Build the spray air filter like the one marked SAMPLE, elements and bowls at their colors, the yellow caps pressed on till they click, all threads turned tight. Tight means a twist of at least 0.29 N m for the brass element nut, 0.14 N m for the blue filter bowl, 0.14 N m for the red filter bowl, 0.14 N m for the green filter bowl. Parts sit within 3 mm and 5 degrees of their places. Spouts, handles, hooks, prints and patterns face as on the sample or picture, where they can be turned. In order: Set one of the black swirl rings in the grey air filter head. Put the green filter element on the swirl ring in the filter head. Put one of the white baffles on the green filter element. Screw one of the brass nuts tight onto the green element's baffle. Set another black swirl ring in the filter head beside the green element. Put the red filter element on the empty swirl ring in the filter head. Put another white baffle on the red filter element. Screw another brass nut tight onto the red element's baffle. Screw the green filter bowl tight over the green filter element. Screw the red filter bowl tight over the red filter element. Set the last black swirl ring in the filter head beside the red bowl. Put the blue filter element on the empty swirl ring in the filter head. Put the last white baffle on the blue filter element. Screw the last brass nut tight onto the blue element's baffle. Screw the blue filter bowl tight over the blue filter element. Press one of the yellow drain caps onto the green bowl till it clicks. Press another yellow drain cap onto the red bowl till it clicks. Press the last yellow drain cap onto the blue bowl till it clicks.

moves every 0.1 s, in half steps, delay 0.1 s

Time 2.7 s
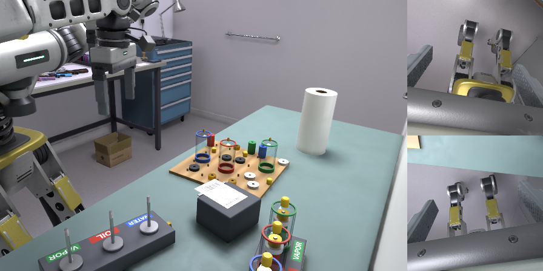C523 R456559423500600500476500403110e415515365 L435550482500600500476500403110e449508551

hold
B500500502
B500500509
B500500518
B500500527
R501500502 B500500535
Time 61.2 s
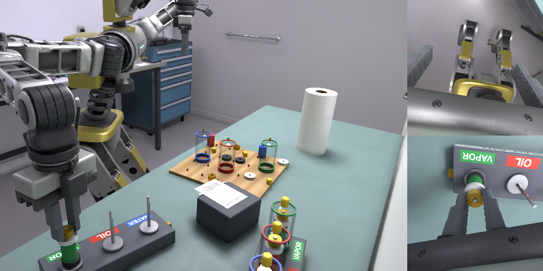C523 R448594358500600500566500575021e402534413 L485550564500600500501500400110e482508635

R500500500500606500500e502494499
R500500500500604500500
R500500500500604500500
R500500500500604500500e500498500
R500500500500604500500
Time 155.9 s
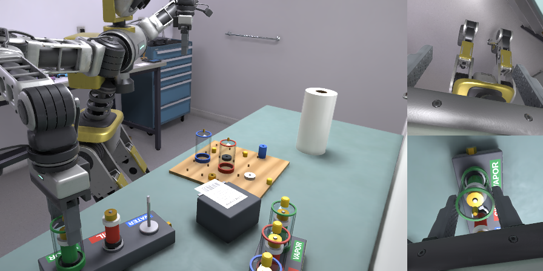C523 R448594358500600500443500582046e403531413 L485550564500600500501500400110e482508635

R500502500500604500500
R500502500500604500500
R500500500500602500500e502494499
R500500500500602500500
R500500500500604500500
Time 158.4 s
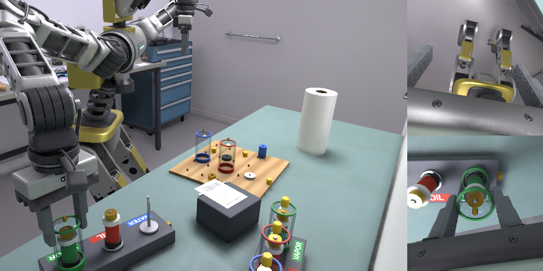C523 R448594358500600500440500420046e409518414 L485550564500600500501500400110e482508635

R500500500500500500512
hold
hold
hold
R500500500500492500500
R500500500500456500500e491512499
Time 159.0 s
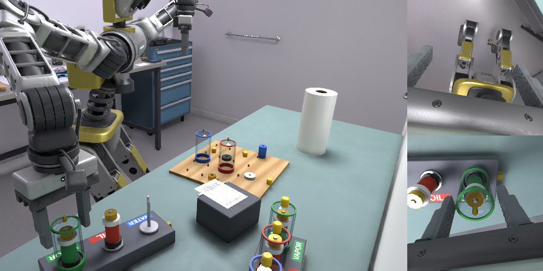C523 R448594358500600500441500420058e409518414 L485550564500600500501500400110e482508635

R500500500500418500500
R500502500500400500500
R500502500500396500500
R500500500500394500500e489518499
R498500501500396500500
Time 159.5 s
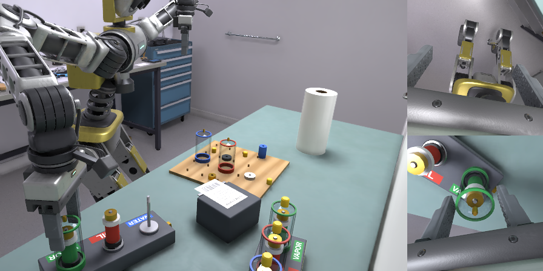C523 R448594358500600500518500402058e406522414 L485550564500600500501500400110e482508635

R500500500500396500500
R500500500500396500500
R500500500500396500500e492514500
R500500500500396500500
R500500500500396500500
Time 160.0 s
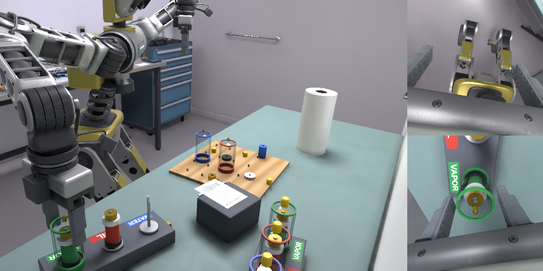C523 R448594358500600500592500461058e405525413 L485550564500600500501500400110e482508635

R500500500500396500500e494514500
R500500500500396500500
R500500500500396500500
R500500500500396500500
R500500500500394500500e494516500
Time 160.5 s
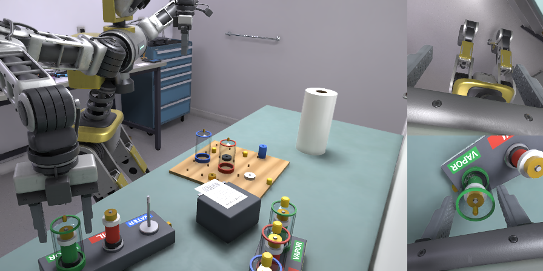C523 R448594358500600500583500556058e404528413 L485550564500600500501500400110e482508635

R500500500500394500500
R500500500500396500500
R500500500500396500500
R500500500500396500500
R500500500500396500500e497512499
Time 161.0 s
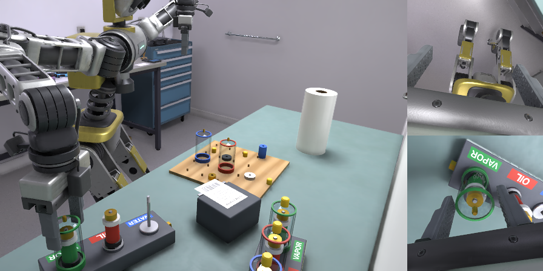C523 R448594358500600500497500600058e403530413 L485550564500600500501500400110e482508635

R500500500500396500500
R500500500502396499500
R500500500500396500500e497512499
R500500500500396500500
R500500500500396500500
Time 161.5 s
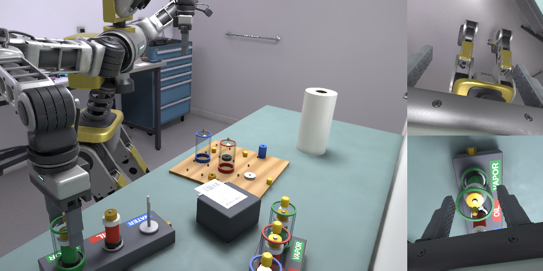C523 R449594358500600500415500552058e402533413 L485550564500600500501500400110e482508635

R500500500500396500500
R500500500500396500500e498506501
R500500500500396500500
R500500500500402500500
R500500500500440500500
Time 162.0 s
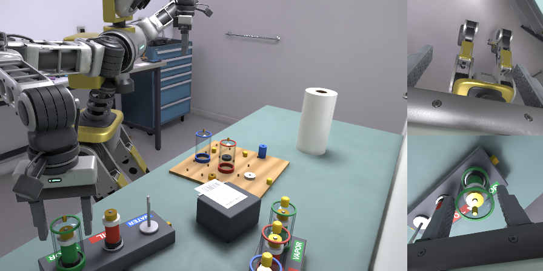C523 R448594358500600500409500458058e402534413 L485550564500600500501500400110e482508635

R500500500500480500500
hold
R500500500500500500481
hold
hold
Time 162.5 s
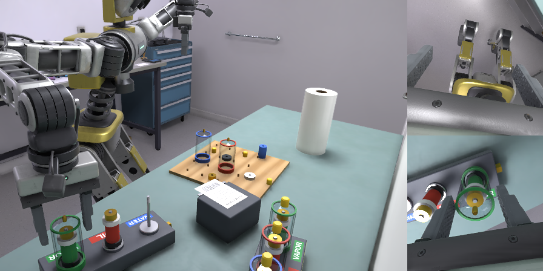C523 R448594358500600500418500442046e402534413 L485550564500600500501500400110e482508635

hold
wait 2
R500500500500544500504e498506501
R500500500500590500500
R500500500500604500500
R500500500500604500500
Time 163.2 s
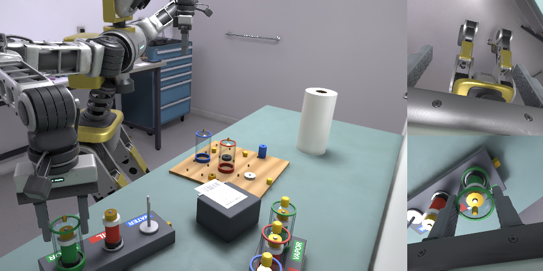C523 R448594358500600500402500482046e402534413 L485550564500600500501500400110e482508635

R500500500500604500500e500500500
R500500500500606500500
R500500500500606500500
R500500500500604500500
R500500500500604500500e502496499
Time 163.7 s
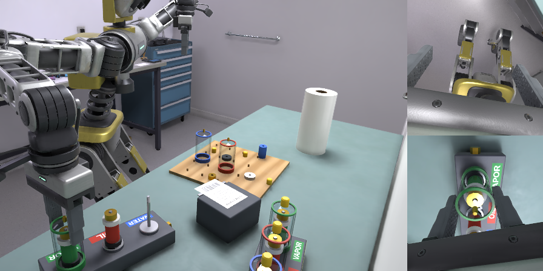C523 R449594358500600500432500573046e403532413 L485550564500600500501500400110e482508635

R500500500500606500500
R500500500500606500500
R498500501500604500500
R498500501500604500500e500496500
R500500500500606500500
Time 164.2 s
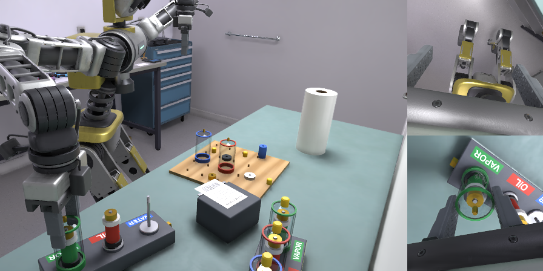C523 R449594358500600500524500597046e403530413 L485550564500600500501500400110e482508635

R500500500500606500500
R500500500500604500500
R498500501500604500500e501492502
R498500501500606500500
R500500500500606500500
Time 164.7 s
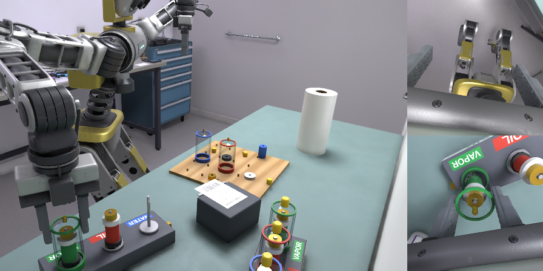C523 R448594358500600500595500532046e404527413 L485550564500600500501500400110e482508635

R500500500500604500500e503492501
R500500500500604500500
R500500500500604500500
R500500500500606500500e504490501
R500500500500602500500
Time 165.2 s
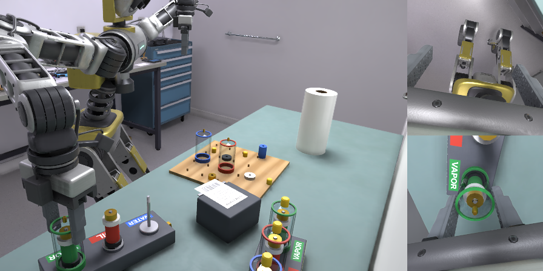C523 R448595358500600500578500437046e405524413 L485550564500600500501500400110e482508635

R500500500500586500500
R500500500500570500500
R500500500500562500500
R500500500500560500500e504496499
R500500500500560500500
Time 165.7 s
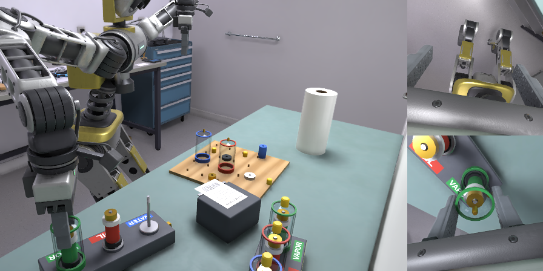C523 R448595358500600500516500401046e406521414 L485550564500600500501500400110e482508635

R500500500500562500500
R500500500500562500500
R500500500500562500500e504494501
R500500500500496500500
hold
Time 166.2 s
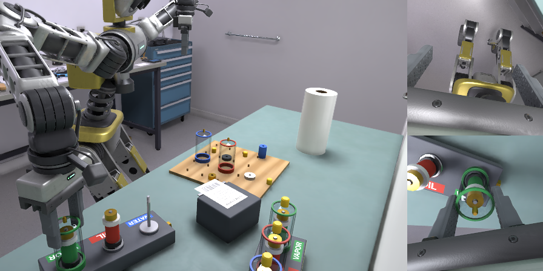C523 R448595358500600500466500406045e407520414 L485550564500600500501500400110e482508635

hold
R500500500500498500500
hold
hold
R500500500500508500500
R500500500500522500500
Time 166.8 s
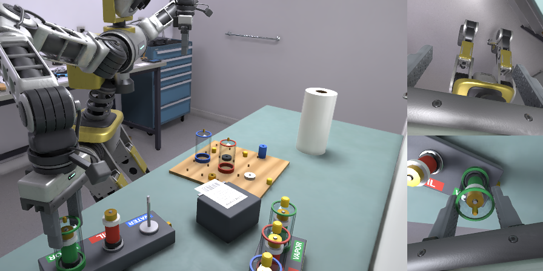C523 R448595358500600500476500403045e407520414 L485550564500600500501500400110e482508635

R500500500500530500500
R500500500500528500500
R500500500500520500500
hold
hold
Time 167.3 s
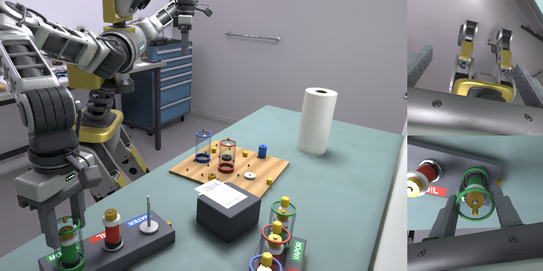C523 R449595358500600500460500408046e408519414 L485550564500600500501500400110e482508635

R498500501500506500512
hold
hold
hold
hold
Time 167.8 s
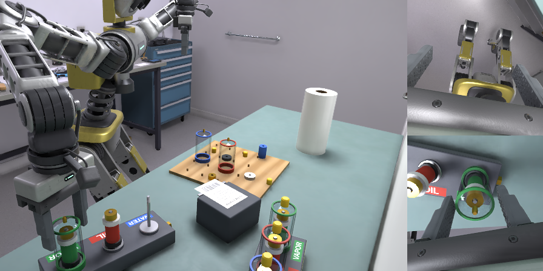C523 R448595358500600500458500409058e408519414 L485550564500600500501500400110e482508635

R500480500500490500500
R500454500500476500500
R504428507500460500500
R511414515500448500500
R529426539500444500500e486480515
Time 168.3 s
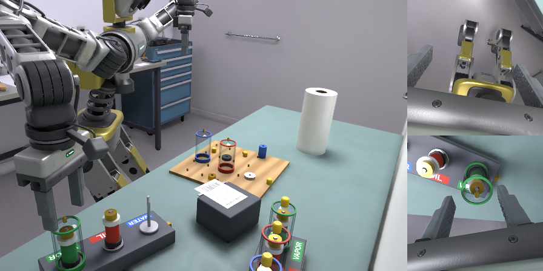C523 R449580359500600500485500401058e406515416 L485550564500600500501500400110e482508635

R547452565500442500500e483486514
R558476578500442500500e487490510
R560494584500442500500
R560506586502442499500
R560512584502442499500
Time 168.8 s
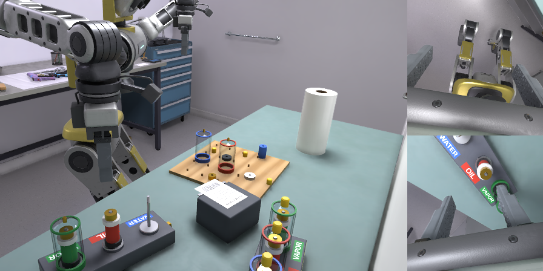C523 R464574380500600500540500408058e404512419 L485550564500600500501500400110e482508635

R562514583500442500500
R562514585500444500500e520516483
R560516586502444499500e527522479
R560516584502442499500e535524477
R560514584500442500500e544526474
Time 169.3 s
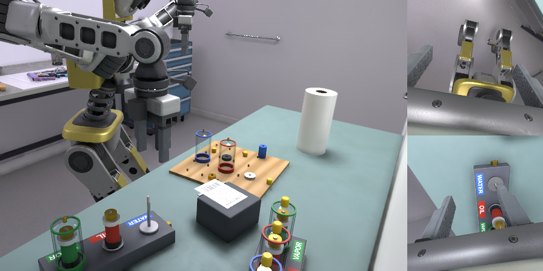C523 R481578404500600500582500443058e410516414 L485550564500600500501500400110e482508635

R560514584500444500500e554534471
R560514584502444499500
R562514583502442499500
R560516584500442500500
R560516584500442500500
